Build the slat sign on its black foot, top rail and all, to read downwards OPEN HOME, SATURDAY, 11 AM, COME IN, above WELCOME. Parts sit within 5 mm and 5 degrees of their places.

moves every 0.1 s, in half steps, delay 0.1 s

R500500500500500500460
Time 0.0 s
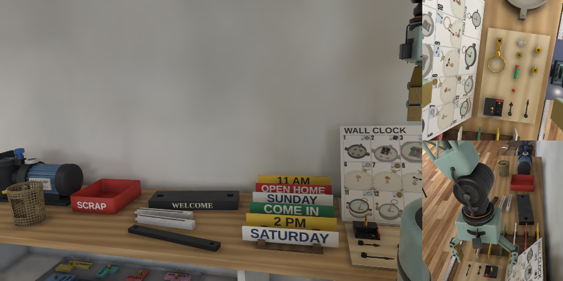C512 R631542463500600500472500404176e609357404

R484494504499500498460
R458482512498500497460
R431476520499500494460
R416476526498500492460
R408482528498500492460
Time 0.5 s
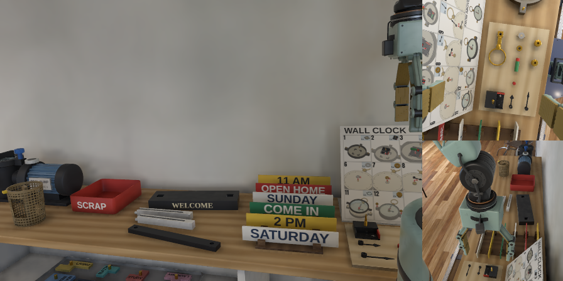C512 R620538466504600499472500404140e603356403

R405488528497500495460
R403492527497500495460
R402498530498500497460
R399502529498500497460
R398506530497500495460
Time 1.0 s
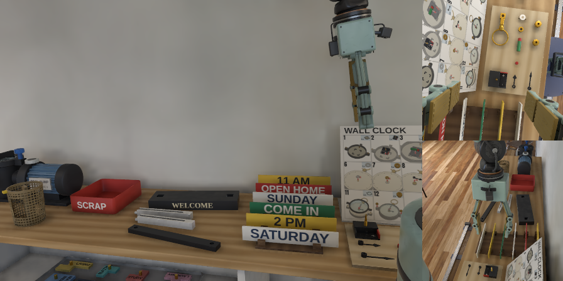C512 R597535473513599497471500404106e588357406

R392510533497500495460
R389514535497500495460
R388516533497500495471
R385520532497500495500
R386524534497500495500
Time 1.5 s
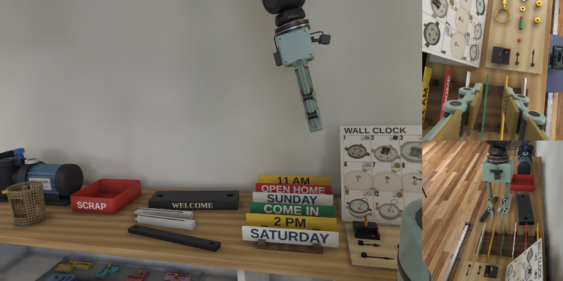C512 R565538483523597493471500404034e570363417

R386526534497500495500
R386530534497500495500
R386532534497500495500
R386534534497500495500
R388534533497500495500
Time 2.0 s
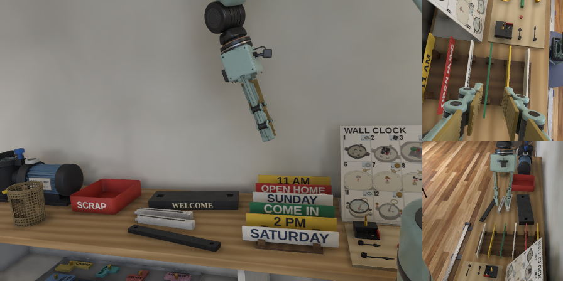C512 R537544491531595490471500404034e547375431

R391536534499500494500
R391540534499500494500
R391542534498500492500
R391544534498500492500
R392546533498500492500
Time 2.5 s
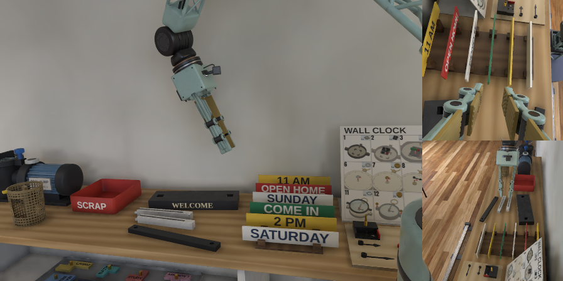C512 R504555501541590487470499404034e523394443

R394548532498500492500
R394552532498500492500
R396554531498500492500
R400556531500500491500
R405558530500498491500
